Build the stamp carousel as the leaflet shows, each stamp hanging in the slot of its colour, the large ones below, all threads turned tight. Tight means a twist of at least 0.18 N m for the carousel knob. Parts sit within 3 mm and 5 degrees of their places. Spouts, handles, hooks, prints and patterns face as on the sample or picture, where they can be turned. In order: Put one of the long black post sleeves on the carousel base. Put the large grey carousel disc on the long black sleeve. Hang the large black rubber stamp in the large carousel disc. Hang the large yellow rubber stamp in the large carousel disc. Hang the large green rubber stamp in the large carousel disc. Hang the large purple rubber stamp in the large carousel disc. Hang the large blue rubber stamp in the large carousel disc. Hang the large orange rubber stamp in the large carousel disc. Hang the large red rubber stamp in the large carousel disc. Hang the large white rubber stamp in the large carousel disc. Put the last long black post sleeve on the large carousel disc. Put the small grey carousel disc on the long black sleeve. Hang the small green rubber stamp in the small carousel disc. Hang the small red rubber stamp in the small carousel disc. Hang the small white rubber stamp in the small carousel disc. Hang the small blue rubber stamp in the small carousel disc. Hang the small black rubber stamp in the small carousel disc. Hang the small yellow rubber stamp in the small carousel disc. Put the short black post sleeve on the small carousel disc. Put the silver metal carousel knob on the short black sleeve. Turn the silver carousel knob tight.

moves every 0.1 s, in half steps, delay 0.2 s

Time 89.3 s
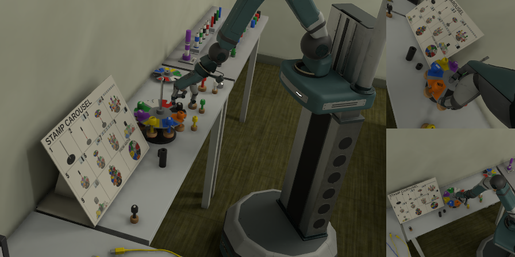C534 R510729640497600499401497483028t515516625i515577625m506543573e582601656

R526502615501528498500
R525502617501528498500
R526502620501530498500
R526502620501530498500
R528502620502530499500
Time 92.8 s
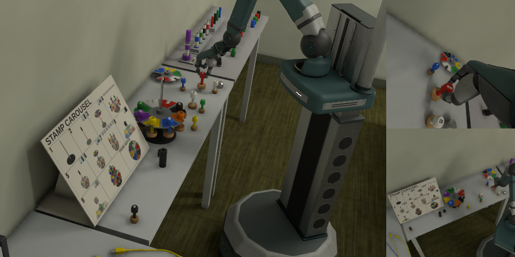C534 R530743729500600500418500557011t515529624i515567625m507544570e581608697

R439470408500474500500
R438478403500474500500m500500497
R439484400500474500500
R444488397499474502500t500509498m500500497
R447492394499474502500
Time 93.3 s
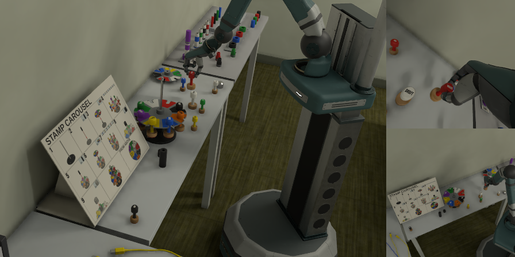C534 R515736707500600500407500538011t516529624i515567625m507544566e580604684

R450496390500474500500m500501498
R454500389498474499500
R458502391498476499500
R461504394499476502500
R471506411499480502500
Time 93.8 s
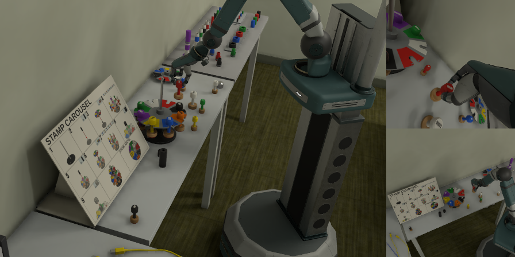C534 R503735680500600500401500515012t515529624i515566625m507545563e575606673

R481504434500486500500
R489502464
hold
hold
hold
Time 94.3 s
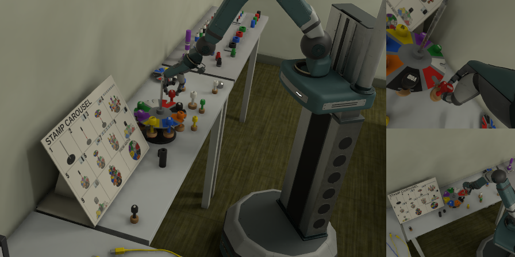C534 R498736666500600500400500504012t515529624i515566625m507545563e572607667

R496498486499498504500
R493498475498496506500
R491500466499494504500
R489500466500492500500
R488502468500492500500
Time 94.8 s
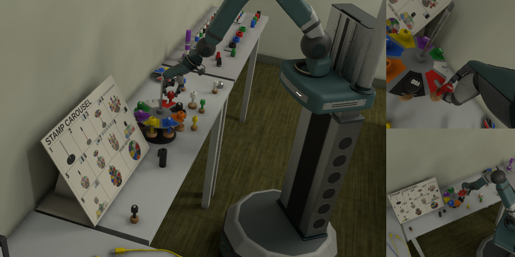C534 R497736662498600500400498502012t515529624i515566625m507545563e572608665

R492504471500494500500
R495508480
R497510489500498500500
hold
hold
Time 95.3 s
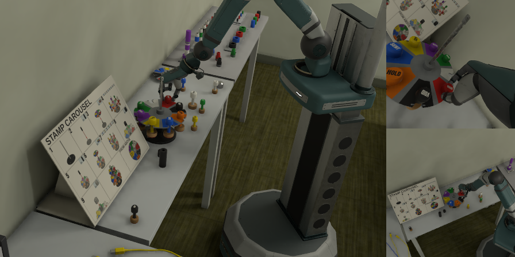C534 R495737656498600500400498497012t515529624i515566625m507545563e570610662

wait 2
Rt501508498i501492498
R500498500t500503499i500497499
Rt500499500i500501500
R500494500t500497500i500503500
R500482500t500495500i500505500
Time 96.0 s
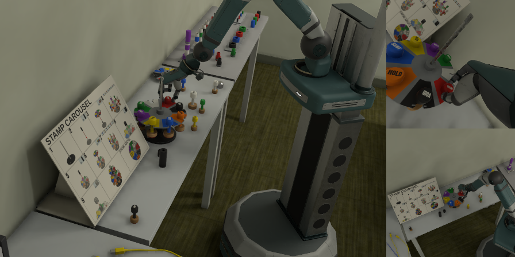C534 R495737656498600500400498497014t515528624i515567625m507545563e570610662

R501468502t500488500i500511500m500499505
R509468511500502500500t500491500i500508500m500498507
R516478523500506500500i500504500m500499507
R531498544500510500500m500500506
R543514562501514498500
